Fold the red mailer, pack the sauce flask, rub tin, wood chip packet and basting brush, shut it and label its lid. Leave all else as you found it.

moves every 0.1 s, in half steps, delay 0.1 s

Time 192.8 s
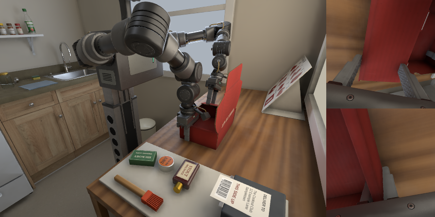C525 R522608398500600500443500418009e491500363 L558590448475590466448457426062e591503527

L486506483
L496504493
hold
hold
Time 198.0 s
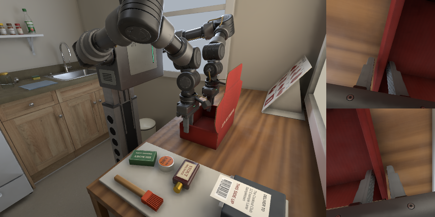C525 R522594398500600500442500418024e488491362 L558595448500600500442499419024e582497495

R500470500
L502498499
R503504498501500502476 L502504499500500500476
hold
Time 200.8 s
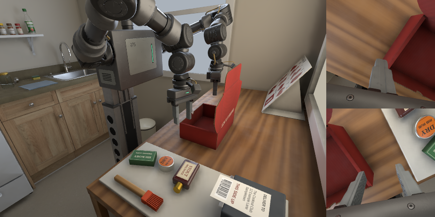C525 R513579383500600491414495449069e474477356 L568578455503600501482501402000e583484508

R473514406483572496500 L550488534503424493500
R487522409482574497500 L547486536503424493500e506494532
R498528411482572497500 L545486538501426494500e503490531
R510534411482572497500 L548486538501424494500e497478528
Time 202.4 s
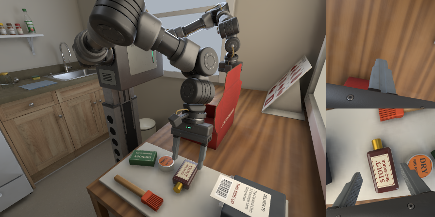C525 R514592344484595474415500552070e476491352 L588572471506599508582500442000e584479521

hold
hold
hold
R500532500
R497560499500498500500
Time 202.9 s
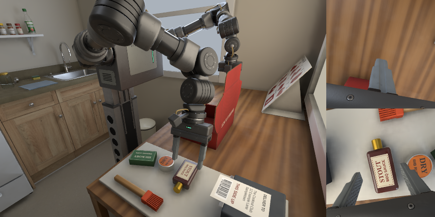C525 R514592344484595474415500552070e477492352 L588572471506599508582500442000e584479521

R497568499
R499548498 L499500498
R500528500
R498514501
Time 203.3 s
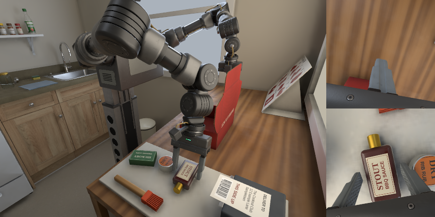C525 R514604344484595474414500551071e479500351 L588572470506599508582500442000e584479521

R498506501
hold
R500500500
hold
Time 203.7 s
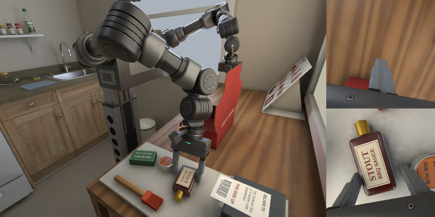C525 R514605344484595473414500551071e479500351 L588572471506599508582500442000e584479521

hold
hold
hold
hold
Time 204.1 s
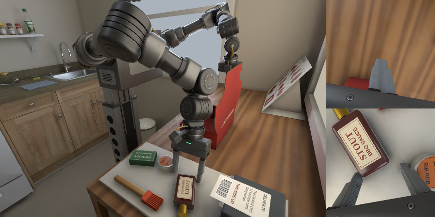C525 R514605344484595473414500551070e479500351 L588572471506599508581500442000e584479521

hold
R499460498500500500514
R497426492500498500500
R497422473500490500500
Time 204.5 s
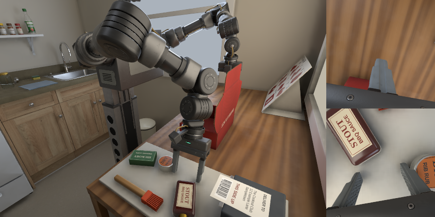C525 R514600344484595473414500551070e477495351 L588572470506599509581500442000e584479521

R493452455500480500500
R491478442500470500500
R492496436500466500500e459504474
R492502436500464500500e457516470
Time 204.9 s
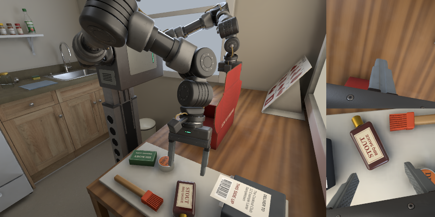C525 R512591335488595471407500537084e470491348 L588572471506599508582500442000e584479521

R491502442500466500500
R494500464500478500500
R498500485
hold
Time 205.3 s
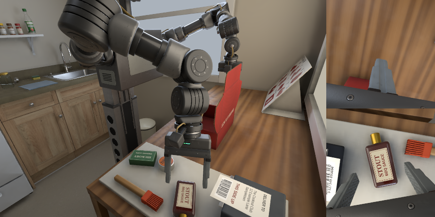C525 R511592325494595470402500520084e464493344 L588572470506599508581500442000e584479521

hold
hold
hold
hold
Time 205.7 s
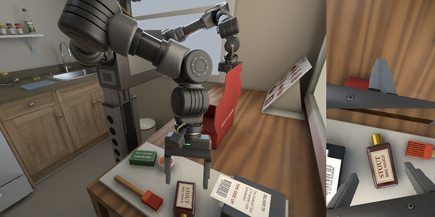C525 R511592325494595470402500519084e464493344 L588572471506599508582500442000e584479521

R497498502
R497498502
hold
hold
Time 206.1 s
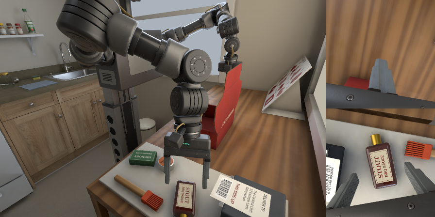C525 R511592326494595470402500519084e464493344 L588572471506599508581500442000e584479521

R495514489e492520491
R493528481500502500500e489536486
R493546481e494546487
R497552492e502546492
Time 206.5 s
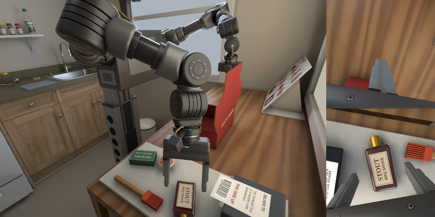C525 R510595323493595470402500520084e463499342 L588572471506599508582500442000e584479521

R500548500e500544493
R501534502e498536494
R500520500
R500512500
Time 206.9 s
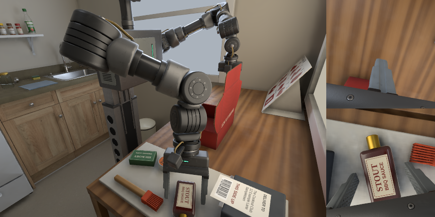C525 R510604323493595470402500520084e463506341 L588572471506599508581500442000e584479521

hold
hold
hold
R498500501500500500494
hold
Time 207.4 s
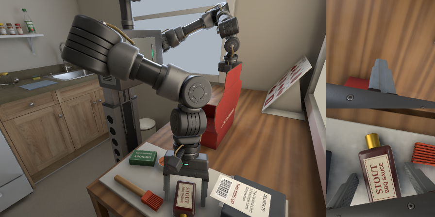C525 R510605323493595470402500520084e463506341 L588572471506599508582500442000e584479521

hold
R500498500500500500494
hold
R500498500500500500494
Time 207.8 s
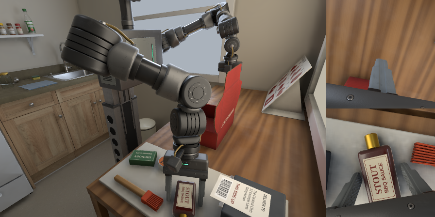C525 R510605323493595470402500520072e463506341 L588572471506599508581500442000e584479521

R500500500
R500500500500500500494
hold
R500500500500500500494
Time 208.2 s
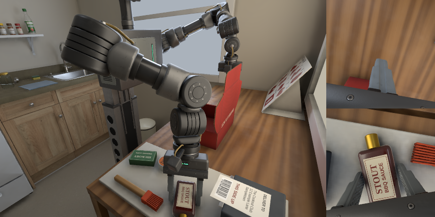C525 R510605323493595470402500520060e463506341 L588572471506599508581500442000e584479521

hold
R500500500500500500494
hold
hold
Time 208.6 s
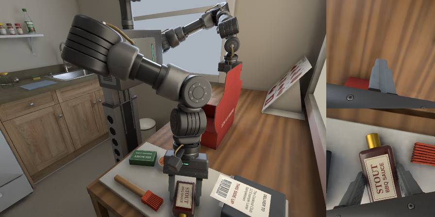C525 R510605323493595470402500520056e463506341 L588572471506599508581500442000e584479521

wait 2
R500456500
R499414503500496500500
R501384509499482498500
R500390526500466500500e463424502
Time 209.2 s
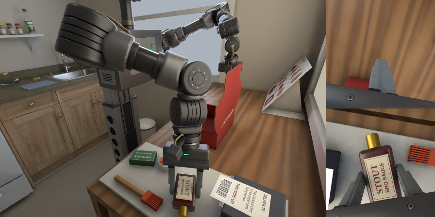C525 R510594323494595470402500518056e461502341 L588572470506599509582500442000e584479521

R498412553500456500500
R498438582500454500500
R496468602500456500500
R497484611501456502500
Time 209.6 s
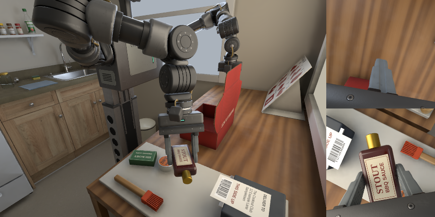C525 R510578338505595469401501485056e454487341 L588572471506599509582500442000e584479521

R497494614501456502500
R499494614500456500500e529466524
R502494615500456500500e541456535
R508496616501456502500e552462540
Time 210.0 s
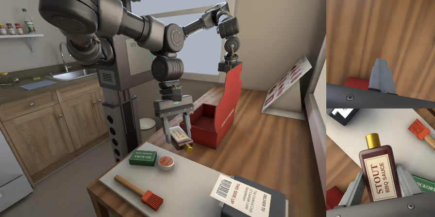C525 R509577357513595471408500460056e457484344 L588572470506599509582500442000e584479521

R525496614501454502500e562478541
R543498608501454502500e570488546
R560500602502456499500e572496549
R569500594502458499500e570502550
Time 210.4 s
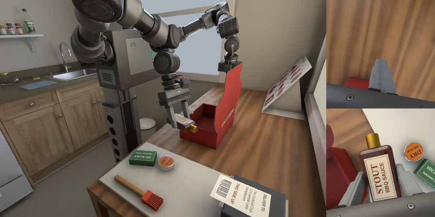C525 R516576381521595477428499431056e472478355 L588572471506599509582500442000e584479521

R574498590502466499500e570502555
R575498588500476500500e573502563
R575500585500488500500e574504571
R576500582e571504578
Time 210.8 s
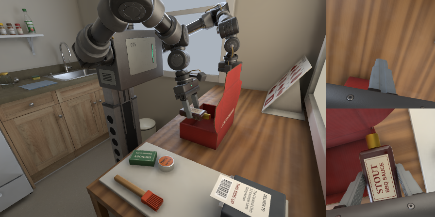C525 R529576397524595482441499419056e483479364 L588572470506599509581500442000e584479521

R574506583
R573516581
R568536577
R559548567
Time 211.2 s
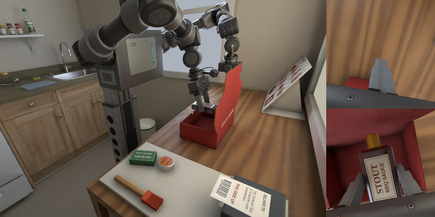C525 R546580415524595482441499419056e501483383 L588572471506599508582500442000e584479521

R536536541
R514514515
R500500500
hold
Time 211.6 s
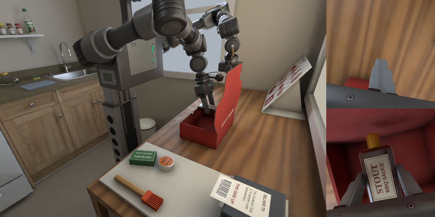C525 R551585420525595482442500419056e505488389 L588572471506599508581500442000e584479521

hold
hold
hold
R502500499
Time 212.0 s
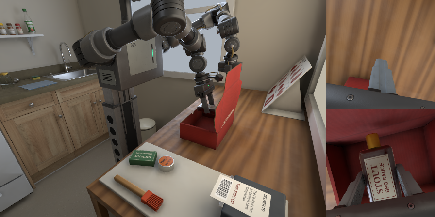C525 R551585420525595482442500419056e505488389 L588572471506599508581500442000e584479521

hold
hold
hold
hold
R498534501
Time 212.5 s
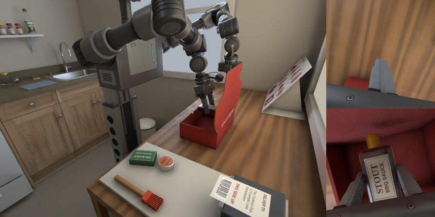C525 R551585420525595482442500419056e505488389 L588572471506599508582500442000e584479521

R497572502
R494596502500498500500e520568506
R497590502e517562508
R497566502
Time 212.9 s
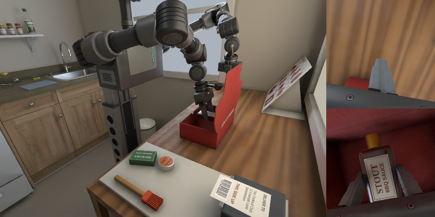C525 R550599420525595482442499418056e509500390 L588572471506599508582500442000e584479521

R497538502
R498516501
R498510501500500500512
hold
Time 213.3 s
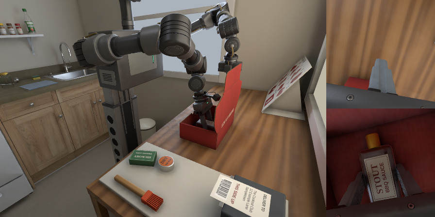C525 R550607421525595482442500418056e510504390 L588572471506599508581500442000e584479521

hold
hold
hold
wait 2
R500456500
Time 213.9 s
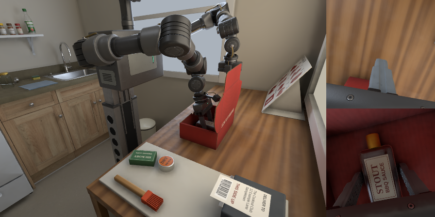C525 R550607421525595482442500418068e510504390 L588572471506599508581500442000e584479521

R498414501500500500516
R497388499
R491394496
R475408476504502502500e462424470
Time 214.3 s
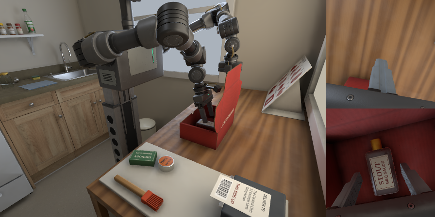C525 R550591421525595482442500418084e506490389 L588572471506599508581500442000e584479521

R455432452507504507500
R437464431509508511500
R426488421513510513500
R423500416514510515500
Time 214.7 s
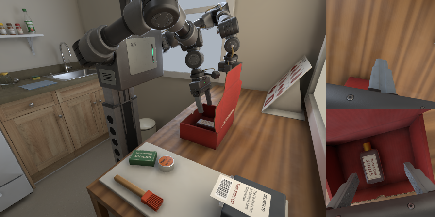C525 R540579411520597485439501421084e495482374 L588572471506599508582500442000e584479521

R424502418515510516500
R424502418514510517500
R425500420512510516500e418502427
R425500420512508516500e415500433
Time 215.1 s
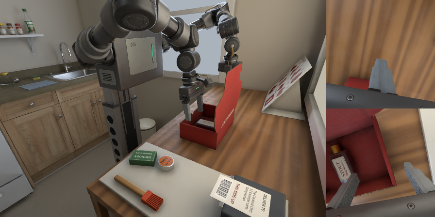C525 R525579394509599495434502425084e479484357 L588572471506599508581500442000e584479521

R425502420514510515500e414504439
R426506417514510515500
R430516416512510516500
R439530416512510516500
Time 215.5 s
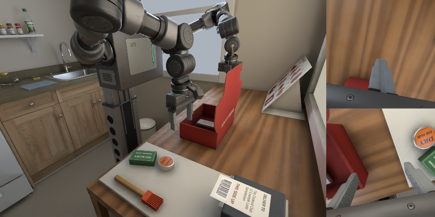C525 R511580378499600504429502430084e462486345 L588572471506599508581500442000e584479521

R447542417512510516500
R455552417514510515500
R459552424511508514500
R472536449508506509500
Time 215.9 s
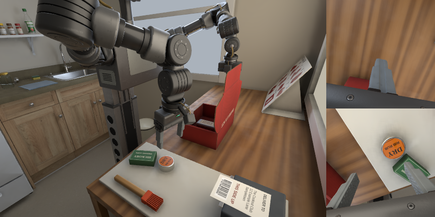C525 R500589362489598514424501435084e453494339 L588572471506599508582500442000e584479521

hold
hold
hold
hold
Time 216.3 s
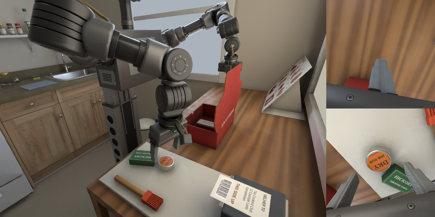C525 R498592357487598517423500436084e452496338 L588572470506599508581500442000e584479521

R499500498
R499506498
R498532501e510512501
R500558504e516532499
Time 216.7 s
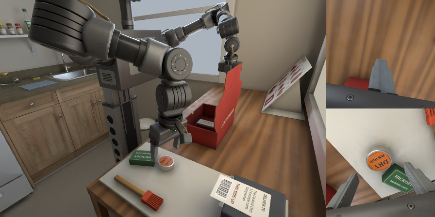C525 R498593357487598516423500436084e453496339 L588572470506599508581500442000e584479521

R502562503e511544495
R503548501e503546493
R499528498e500532496
R497516499
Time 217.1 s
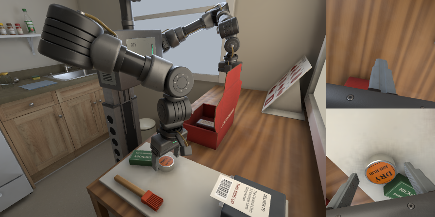C525 R498604358486598516423500436084e455505338 L588572470506599508581500442000e584480521

hold
R501502502
hold
hold
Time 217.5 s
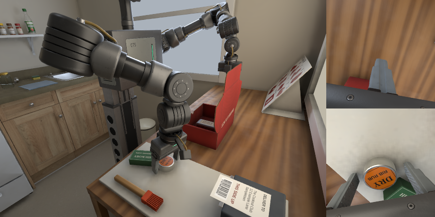C525 R498605357487598516423500436084e455505338 L588572471506599508581500442000e584479521

hold
R498500501500500500497
hold
R500500500500500500497
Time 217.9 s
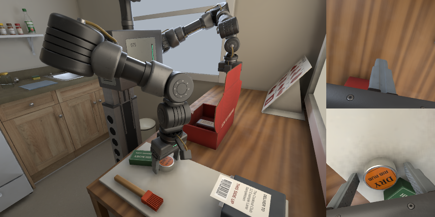C525 R498605358487598516423500436081e455505338 L588572471506599508582500442000e584479521

R500498500500500500497
hold
R500500500500500500497
R500500500
